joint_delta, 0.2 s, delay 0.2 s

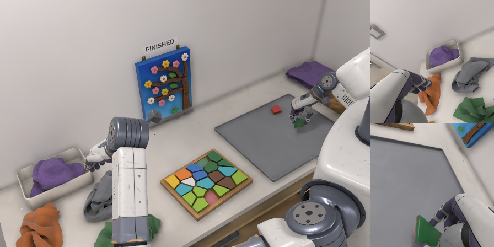R joints -17 39 39 100 65 -82 -42, 369 -537 68, -8 -3 -100, 93 36 -9, 18, tips 15 24 124, 15 70 125, 7 45 63, -10 41 57, -22 41 52. L joints 67 53 -40 110 59 -97 40, 564 284 358, 0 0 -100, -100 0 0, 96, tips 15 12 123, 21 -106 124, 4 -106 125, -12 -107 122, -28 -104 102. Torso joints 747. Base. Camera 13 650 1028, 49 -59 -63, -79 -61 -5

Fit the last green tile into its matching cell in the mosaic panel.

R590439350615284481810485t500511498i501489498m500500500r500502499l500500500 L500500500500500500500500 B500500500
